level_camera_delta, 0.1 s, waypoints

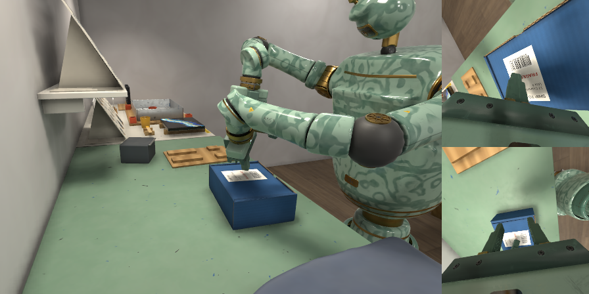R 77 200 870, -12 99 -4, 95 13 27, 50. L 76 288 740, 18 86 48, -35 51 -78, 0. Base. Camera 391, 1 30 95, 100 -2 0

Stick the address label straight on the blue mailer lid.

R501500499500499501500 L530510508500500500501 B500501500
